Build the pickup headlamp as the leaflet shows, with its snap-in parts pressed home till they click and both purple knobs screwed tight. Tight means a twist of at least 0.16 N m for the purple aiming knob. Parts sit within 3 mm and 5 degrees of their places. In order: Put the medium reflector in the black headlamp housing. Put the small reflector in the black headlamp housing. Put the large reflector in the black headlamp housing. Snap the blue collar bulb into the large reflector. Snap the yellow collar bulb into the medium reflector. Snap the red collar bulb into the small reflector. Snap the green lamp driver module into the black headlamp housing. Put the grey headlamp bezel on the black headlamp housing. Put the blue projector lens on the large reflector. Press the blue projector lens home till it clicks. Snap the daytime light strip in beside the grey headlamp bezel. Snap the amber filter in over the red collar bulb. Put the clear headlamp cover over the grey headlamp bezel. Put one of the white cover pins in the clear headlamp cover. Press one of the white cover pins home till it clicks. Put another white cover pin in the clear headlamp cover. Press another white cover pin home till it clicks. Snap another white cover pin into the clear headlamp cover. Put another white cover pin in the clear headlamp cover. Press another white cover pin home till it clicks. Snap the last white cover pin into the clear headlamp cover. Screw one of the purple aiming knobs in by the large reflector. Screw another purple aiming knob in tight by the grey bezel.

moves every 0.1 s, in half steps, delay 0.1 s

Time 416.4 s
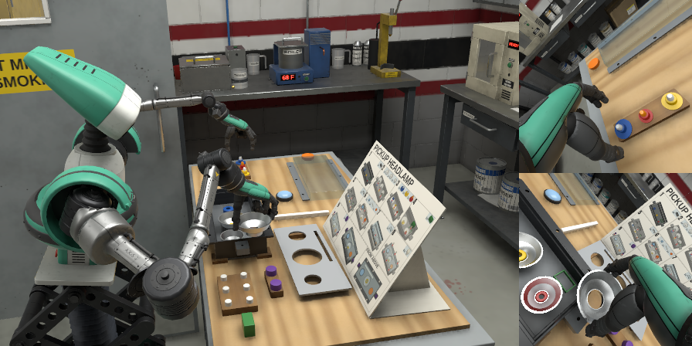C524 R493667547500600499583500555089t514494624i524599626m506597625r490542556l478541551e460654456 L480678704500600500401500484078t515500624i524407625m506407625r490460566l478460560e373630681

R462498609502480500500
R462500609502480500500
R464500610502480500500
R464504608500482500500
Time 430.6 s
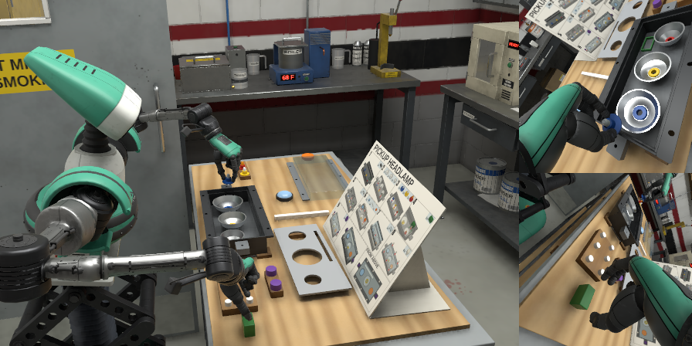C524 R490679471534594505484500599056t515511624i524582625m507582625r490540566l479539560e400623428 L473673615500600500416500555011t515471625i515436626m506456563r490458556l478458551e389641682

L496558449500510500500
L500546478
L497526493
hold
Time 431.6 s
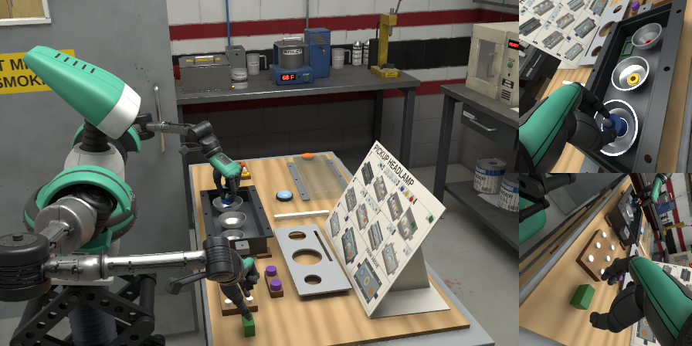C524 R490679471534594505484500599056t515511624i524582625m507582625r490540566l479539560e401622428 L472683607501600499419501558011t515471625i515436626m506456563r490458556l478458551e391644681

L500518500
L500516500
L500514500
hold
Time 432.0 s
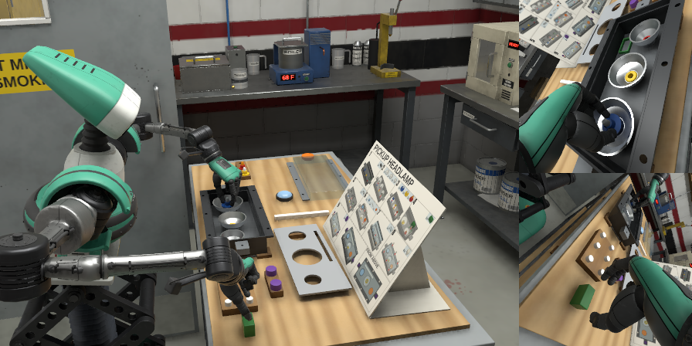C524 R490679471534594505484500599056t515511624i524582625m507582625r490540566l479539560e401622428 L472686607501600499419502558011t514471624i515436626m506456563r490458556l478458551e391645681

hold
hold
L500506500
L500512502
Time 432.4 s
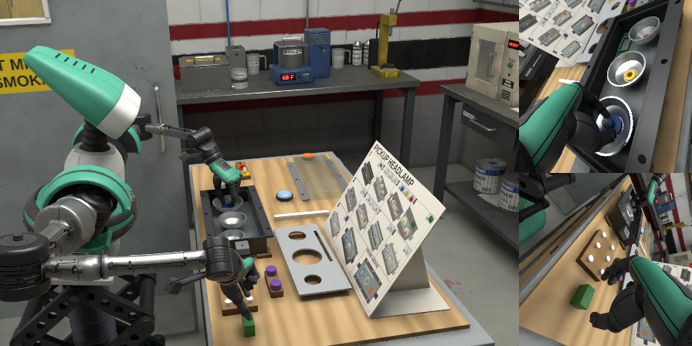C524 R490679471534594505484500599056t515511624i524582625m507582625r490540566l479539560e401622428 L472687607501600499419502558010t514471624i515436626m506456563r490458556l478458551e391645681

L498516502
L498516502
L498520502
L498524502
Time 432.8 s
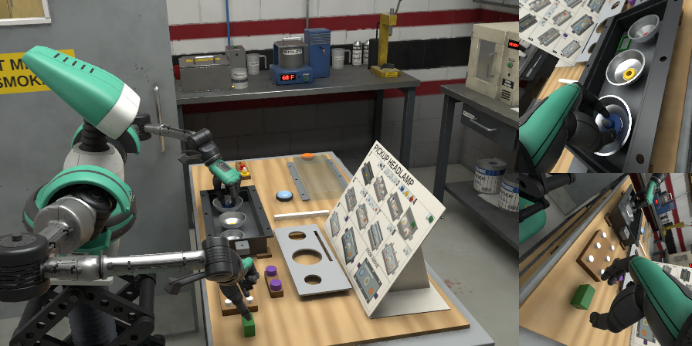C524 R489679470534594506484500599056t515511624i524582625m507582625r490540566l479539560e401622428 L472688607502600499419503558011t514471624i515436626m506456563r490458556l478458551e390645681

hold
hold
L498512502
L498502500
L500500500
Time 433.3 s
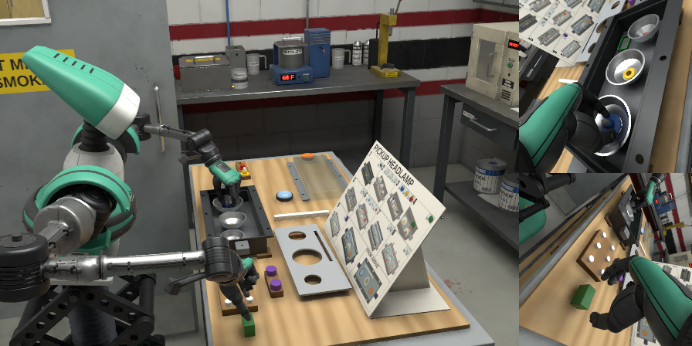C524 R490680470534594505484500599056t515511624i524582625m507582625r490540566l479539560e401622428 L472689607502600499419502558010t514471624i515435626m506456563r490458556l478458551e390645681

hold
hold
hold
hold
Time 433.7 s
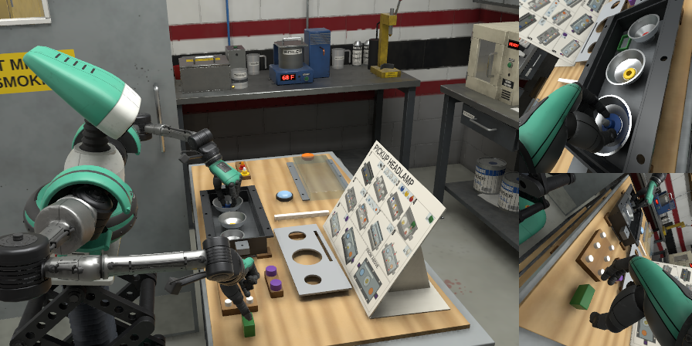C524 R490679471534594505484500599056t515511624i524582625m507582625r490540566l479539560e400622428 L472689608501600499419502558010t514471624i515436626m506456563r490458556l478458551e391645681

L498498500t503480494i504521493r500499500l500500501
L498496500t502489497i502512496m500500502r500500503l500500503
Lt501498500i500502499m500501508r500502508l501502506
L498494498t500502500i499498499m500501510r500502508l501503507
L498488498t501503500r500501504
L500478500m500500504r500500502
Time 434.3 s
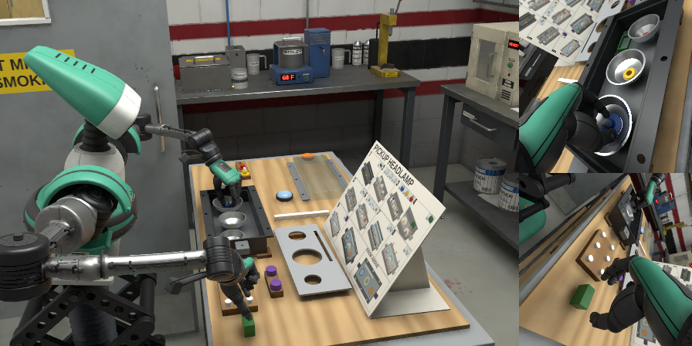C524 R490679471534594505484500599056t515511624i524582625m507582625r490540566l479539560e400622428 L472688607501600499419502558010t515471624i515435625m507457571r490460564l479461557e391645681

L501458506500498500500r500500502l500500502
L503440517500496500500
L507438546500486500500t500499500
L512450577500474500500
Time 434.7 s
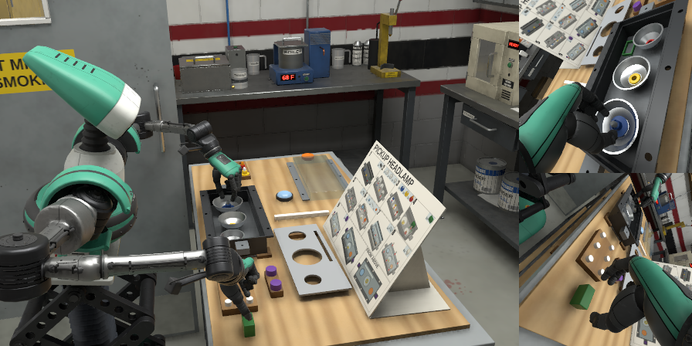C524 R490679471534594505484500599056t515511624i524582625m507582625r490540566l479539560e401622428 L472679610501600499418502557014t515474624i515433625m507457574r490460566l479461560e389642682

L516470602500466500500
L517486608500464502500
L519496608500464502500
L517500604500462500500
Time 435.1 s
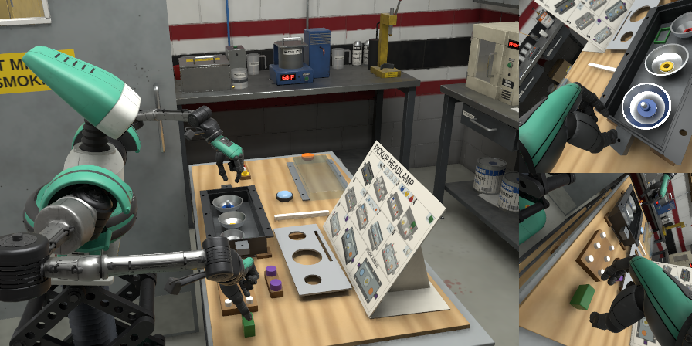C524 R490679471534594505484500599056t515511624i524582625m507582625r490540566l479539560e401622428 L476674630501600499407501536013t515473624i515433625m507457574r490460566l479461560e379634682

L517506604500462500500
L517508604500462500500
L517512606502462500500
L517516606502462500500
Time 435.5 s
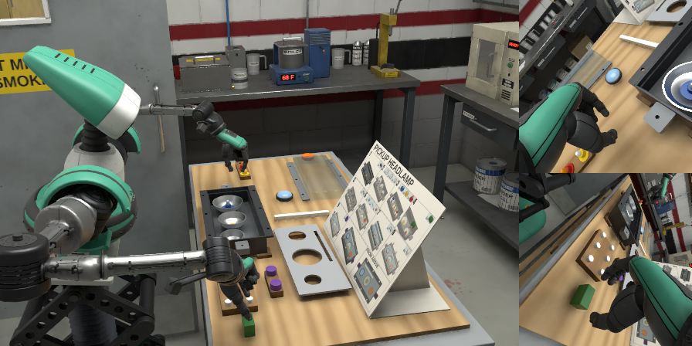C524 R490679471534594505484500599056t515511624i524582625m507582625r490540566l479539560e401622428 L480675651501600499401501511013t515473624i515433625m507457574r490460566l479461560e374629681

L517522606502464500500
L518526600500468500500
L513534581502478500500
L509540556502488500500
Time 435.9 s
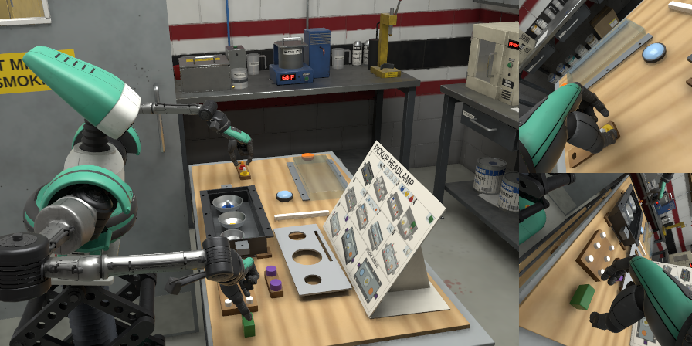C524 R490679471534594505484500599056t515511624i524582625m507582625r490540566l479539560e401622428 L483680672500600499401500487013t515473624i515433625m507457574r490460566l479461560e375630681

L506538527
L503532509
L500524500
L500520500
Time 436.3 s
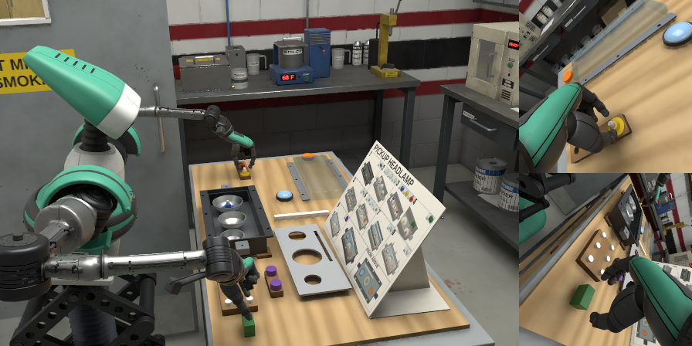C524 R490679471534594505484500599056t515511624i524582625m507582625r490540566l479539560e400622428 L484687677500600500401500484013t515473624i515433625m507457574r490460566l479461560e375631681

L500516500
L500512500
hold
hold
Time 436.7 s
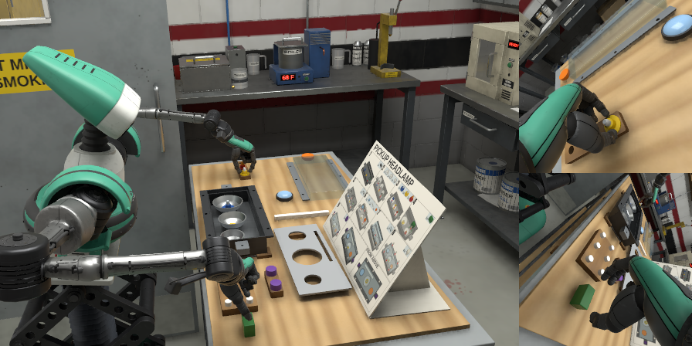C524 R490679471534594505484500599056t515511624i524582625m507582625r490540566l479539560e401622428 L484690677500600500401500484013t515473624i515433625m507457574r490460566l479461560e376631681

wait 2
L498496500t500498500i500502500
Lt500495500i500504500
L498496498i500504500
Lt500496500i500504500
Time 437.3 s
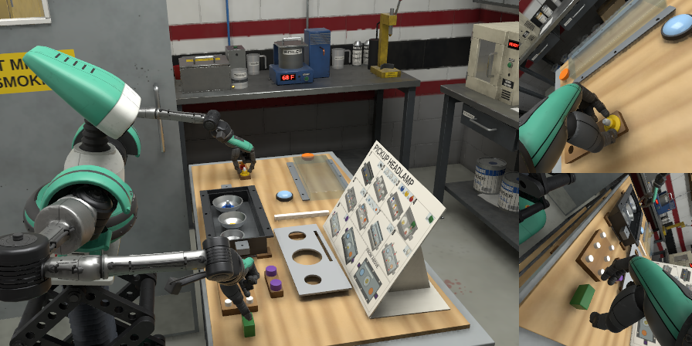C524 R490679471534594505484500599056t515511624i524582625m507582625r490540566l479539560e401622428 L484690677500600500401500484009t515470624i515435625m507457574r490460566l479461560e375631681

L500498500t499496500i500505500
hold
Lt500499500i500501500
Lt501492497i501508497m500500499r500500499l500500499
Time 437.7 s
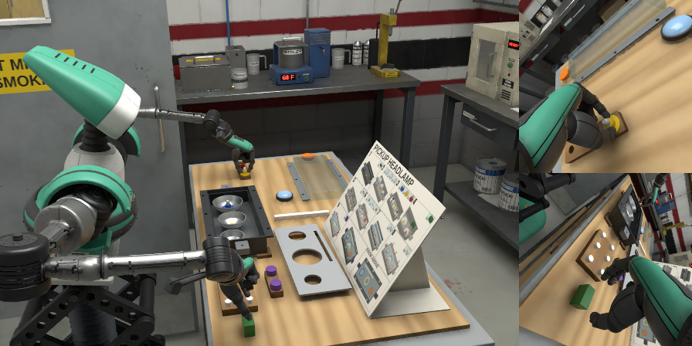C524 R490679471534594505484500599056t515511624i524582625m507582625r490540566l479539560e401622428 L484690677500600500401500484005t515468625i515438626m507457574r490460566l479461560e375631681

Lt502484494i503516494m500500497r500500497l501500497
Lt503479492i504520492
Lm500500497r500500497
L500494500i503520492m500500497r500500497l501500497
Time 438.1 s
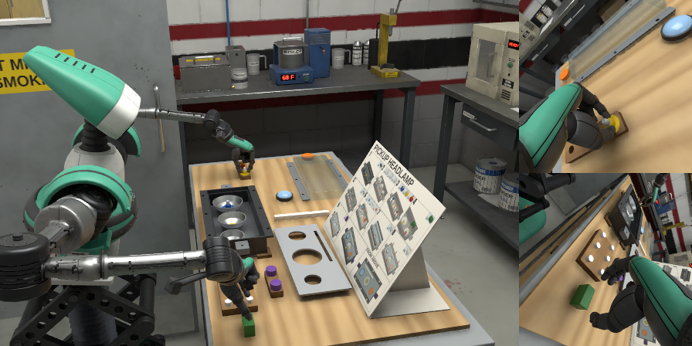C524 R490679471534594505484500599056t515511624i524582625m507582625r490540566l479539560e401622428 L484690677500600500401500484002t515466624i517440625m507457571r490460563l479461557e375631681

L500484500m500500497
L500472500m500500497r500500497
L498466500m500500497r500500497l500500498
L497456491e498502500
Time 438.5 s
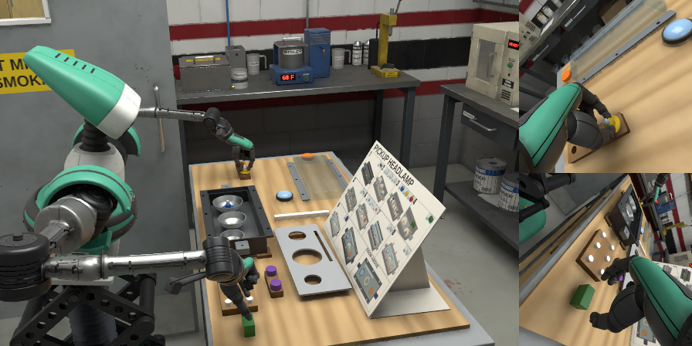C524 R490679471534594505484500599056t515511624i524582625m507582625r490540566l479539560e401622428 L484686677500600500401500484002t515466624i517440625m507457568r490460560l479461555e375630681

L497440479500502500500m500500497r500499497l500499498e498504500
L498438453500508500500
L494448424500516500500
L492464397500524500500m500499498r499499499l500499499
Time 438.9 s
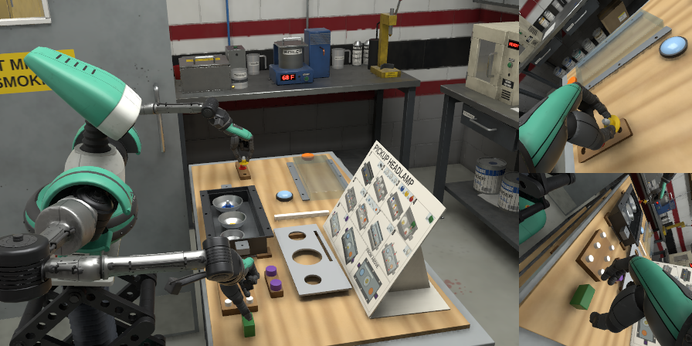C524 R490679471534594505484500599056t515511624i524582625m507582625r490540566l479539560e400623428 L484675670500600500401500487002t515466624i517440625m507457564r491459557l479460552e375631681

L492476389500526500500
L492486387500528502500
L494492390498528502500t503480493m500499500r500498499l500499499
L494496388498530502500
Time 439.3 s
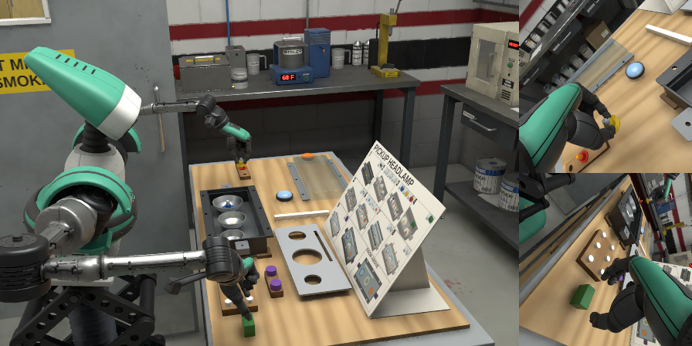C524 R490679471534594505484500599056t515511624i524582625m507582625r490540566l479539560e400623428 L482670648500600501400500506003t515466624i517440625m507456563r490458556l479459552e380634682

L492498387500530500500
L492500387500530500500e557534499
L492502387500530500500
L492504387500530502500
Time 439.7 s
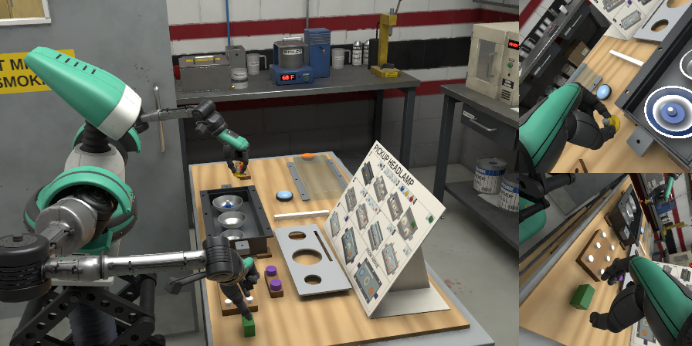C524 R490679471534594505484500599056t515511624i524582625m507582625r490540566l479539560e400622428 L480670626500600500403500526003t515465624i517440625m507455563r490457556l478458551e391642682

L492508387498530502500
L492512389498528500500
L492514389500528500500
L492520389500526500500t504481493
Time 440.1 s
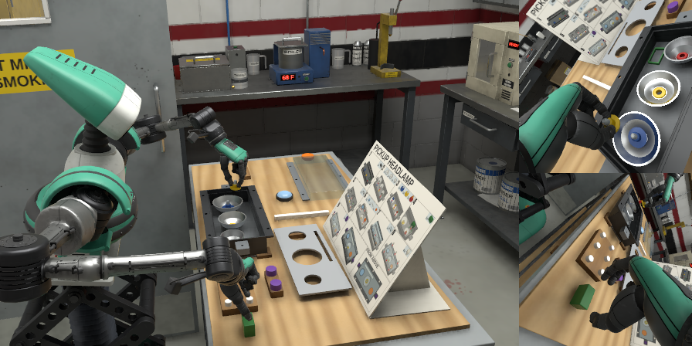C524 R490679471534594505484500599056t515511624i524582625m507582625r490540566l479539560e400622428 L478672603500600500411500545003t515465624i517440625m507455563r490457556l478458551e408651677

L493530392500524500500
L494540410498518500500
L496546441498510500500
L497540469
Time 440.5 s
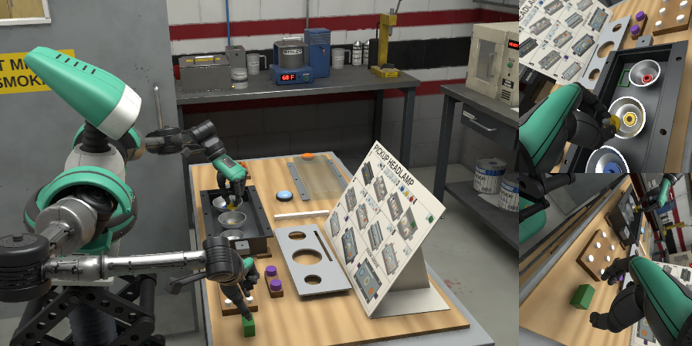C524 R490679471534594505484500599056t515511624i524582625m507582625r490540566l479539560e400622428 L477678583500600500418500558003t517466624i516440625m507455563r490457556l478458551e421658669

L498522488
hold
hold
L499506504500500498500
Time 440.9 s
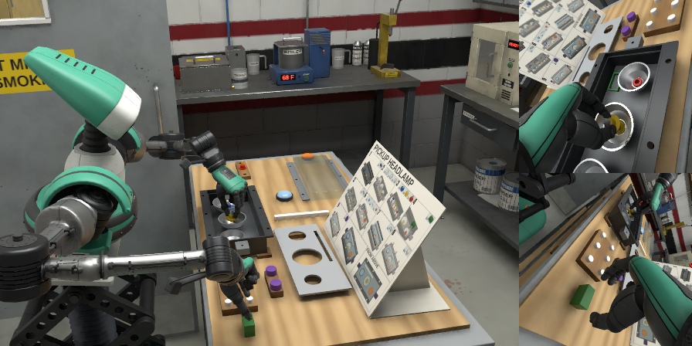C524 R490679471534594505484500599056t515511624i524582625m507582625r490540566l479539560e400622428 L476682580500600499419500558003t517466624i516440625m507455563r490457556l478458551e421660668

L497512504
L497518504500500498500
L500518502
L500516502
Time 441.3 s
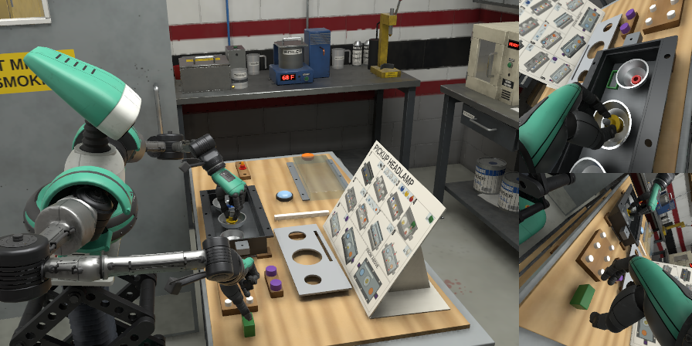C524 R490679471534594505484500599056t515511624i524582625m507582625r490540566l479539560e400622428 L476685581501600500419501558003t517466624i516440625m507455563r490457556l478458551e419661669

L500514500
hold
hold
hold
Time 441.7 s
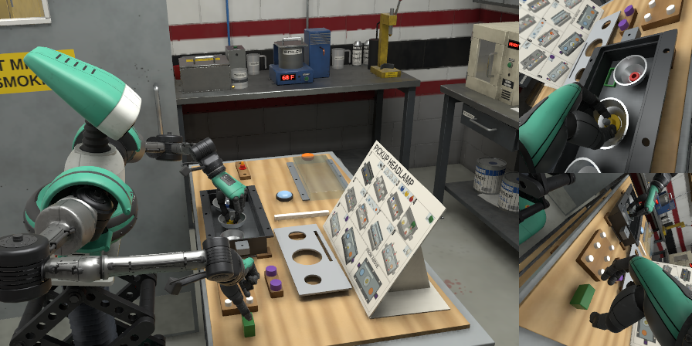C524 R490679471534594505484500599056t515511624i524582625m507582625r490540566l479539560e400622428 L476687581501600500419501558003t517466624i516440625m507455563r490457556l478458551e418662669

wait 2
L500506500
L500512502
L498516502
L498520502e493498505
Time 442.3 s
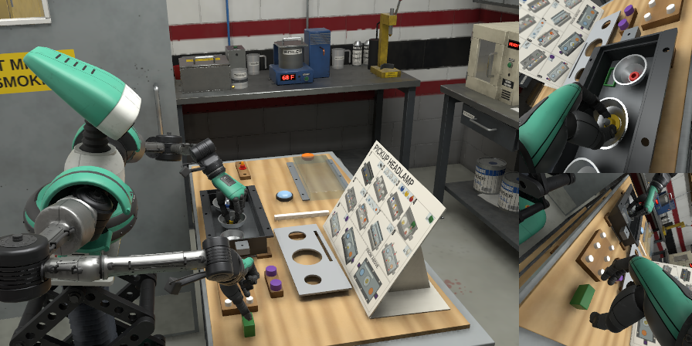C524 R490679471534594505484500599056t515511624i524582625m507582625r490540566l479539560e400622428 L476688581502600499419502558003t517466624i516440625m507455563r490457556l478458551e418662669

L498524502
L497526504t501481493
L499526504
L499524504
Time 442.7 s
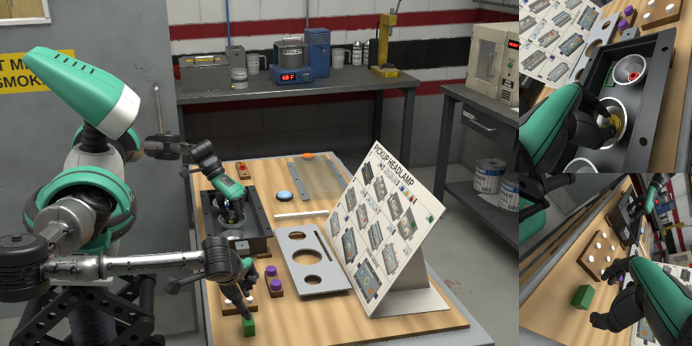C524 R489679470534594505484500599056t515511624i524582625m507582625r490540566l479539560e401622428 L476688581503600499419503558003t517465624i516440625m507455563r490457556l478458551e418661670

L500514502
L500506502
L500504502
L500504502
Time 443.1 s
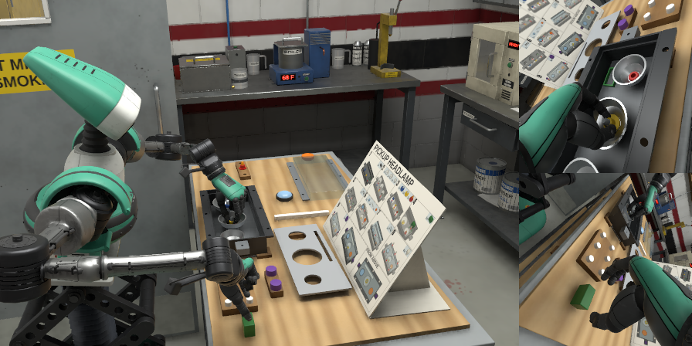C524 R490679471534594505484500599056t515511624i524582625m507582625r490540566l479539560e401623428 L476688581502600499419502558003t517465624i516440625m507455563r490457556l478458551e418661670

hold
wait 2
L500502502t500490497i501510497
L500500502t500499500i500500501
Lt500501500i500499500
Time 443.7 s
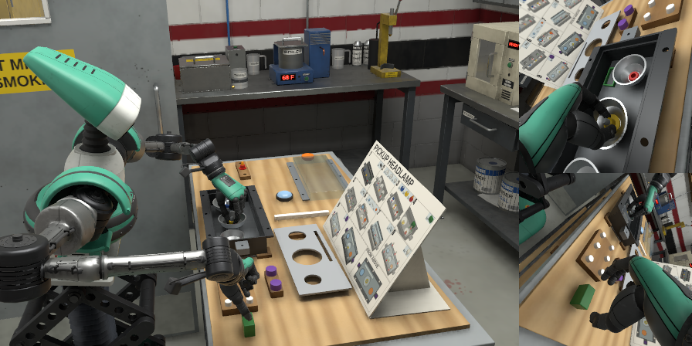C524 R490679471534594505484500599056t515511624i524582625m507582625r490540566l479539560e400622428 L476688581501600499419501558005t517466624i516438626m507455563r490457556l478458551e418661669

L500498502t500502500i500499500
L500492500t500502500i500499499
L500482502t500503500i500498500
L500462512t500503500i500497500
L501448529500498500500t500503500i500498500m500501502r500501501l500501501
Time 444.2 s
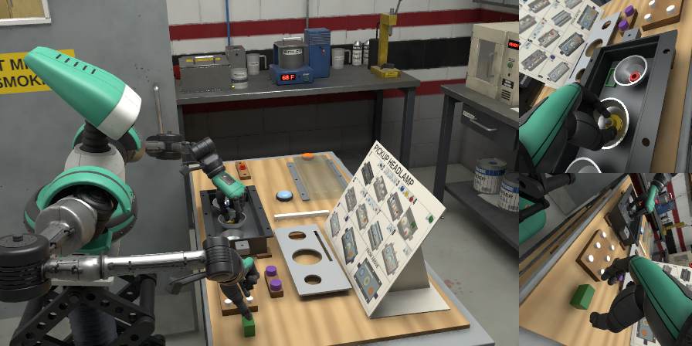C524 R490679471534594505484500599056t515511624i524582625m507582625r490540566l479539560e400622428 L476686581501600500419501558008t517469624i516436625m507455563r490457556l478458551e419660670

L502450561500492500500t499503500i499499500m500501505r500501502
L503464592500484500500i499499500m500502507r500502506l501502505
L504476610500480500500t499502500m500501507r500501504l501501504
L504484612498478502500m500502504r500503504
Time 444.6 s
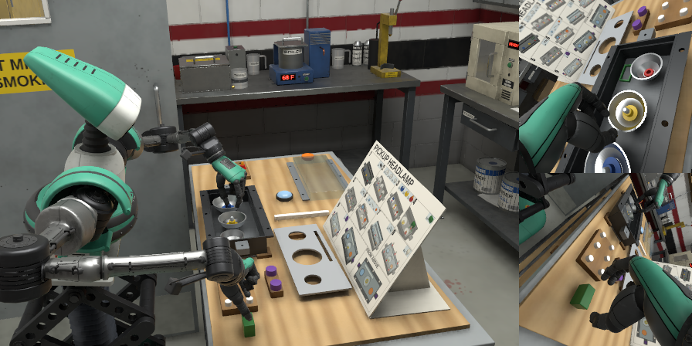C524 R490679471534594506484500599056t515511624i524582625m507582625r490540566l479539560e400622428 L477677595502600500415502552012t516472624i515434626m507457569r490459559l478460554e407652677

L504488612500476502500m499500502r500501505l501502503
L506490614500474500500m499500502
L506492612500472500500t499500500l500501502
L504494614500472500500l500500501
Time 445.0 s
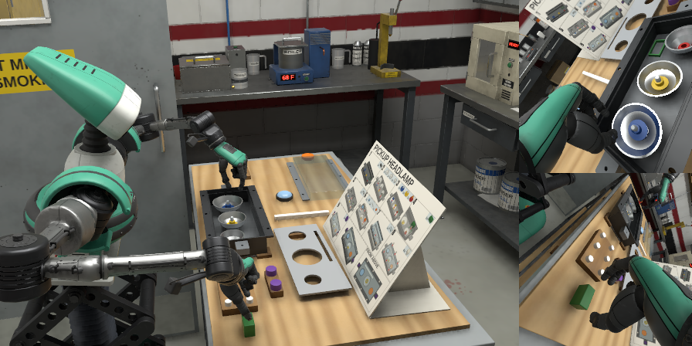C524 R490679471534594506484500599056t515511624i524582625m507582625r490540566l479539560e400622428 L478675618501600499407501537012t516473624i515433626m506457572r490460565l479462558e389642682

L504494614500472500500m500499502r500500501
L504496614500472500500l500499501
L504498612502472500500
L504500612502474500500l500499501
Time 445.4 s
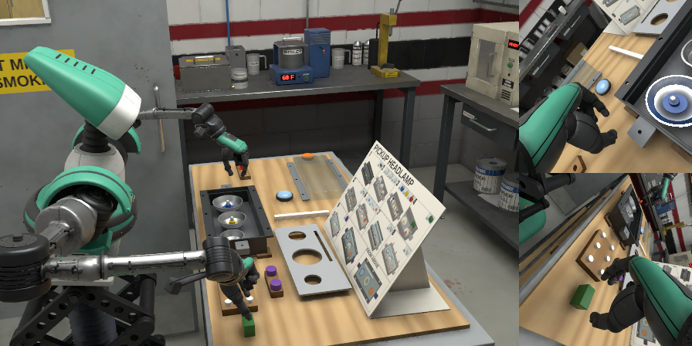C524 R490679471534594506484500599056t515511624i524582625m507582625r490540566l479539560e400622428 L479674641501600499402501518013t515473624i515433626m506457574r490460566l479461559e377632681

L506500614500474500500
L506504614500474500500
L504506614500474500500
L504510612500476500500
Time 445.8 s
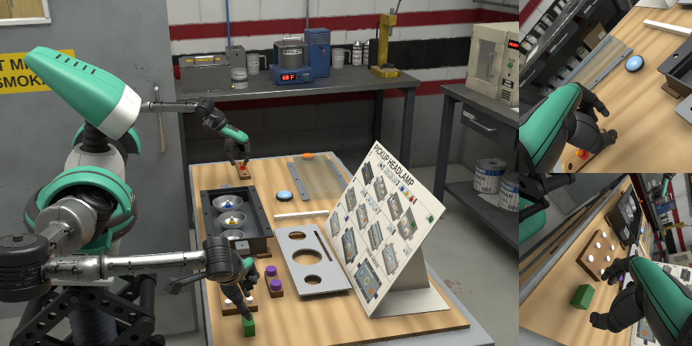C524 R490679471534594505484500599056t515511624i524582625m507582625r490540566l479539560e400622428 L481675664501600500400501500013t515473624i515433626m506457574r490460566l479461559e372628680

L504518610502478500500
L505528604502480500500
L503540580502486500500
L503546553
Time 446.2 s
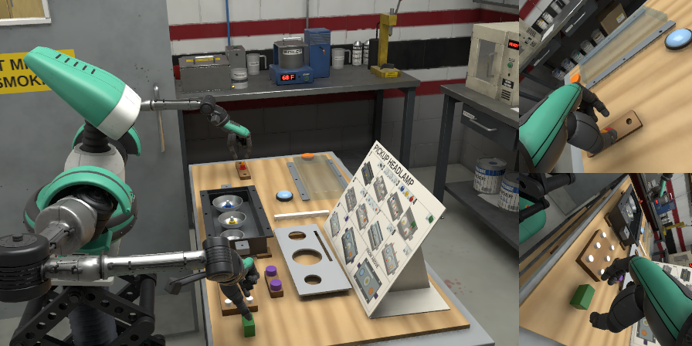C524 R490679471534594505484500599056t515511624i524582625m507582625r490540566l479539560e400622428 L482679686500600500401500485013t515473624i515433626m506457574r490460566l479461559e373628681

L500544524
L501532508
L500524500
L500520498
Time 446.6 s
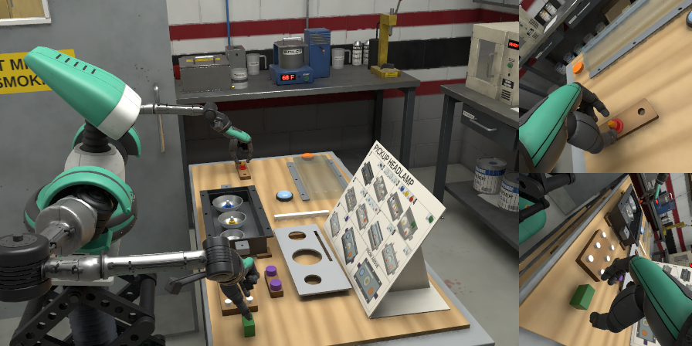C524 R490679471534594505484500599056t515511624i524582625m507582625r490540566l479539560e400622428 L482687691500600500401500484013t515473624i515433626m506457574r490460566l479461559e373629681

L500516498
L500510500
L500504500
hold
